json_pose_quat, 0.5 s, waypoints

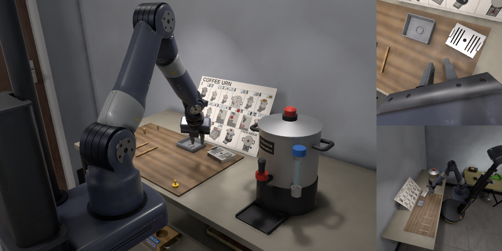R 536 161 890, 35 30 -88, 58 -81 -5, 27. Base. Camera -324 -720 1460, 63 68 -38, 72 -70 -6
{"arm": {"position": [0.536, 0.161, 0.890], "rotation": [0.094, -0.926, -0.293, -0.221], "gripper": 0.027}, "base": [0.000, 0.000, 0.000]}

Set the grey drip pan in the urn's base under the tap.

{"arm": {"position": [0.568, 0.235, 0.859], "rotation": [0.175, -0.788, -0.550, -0.216]}}
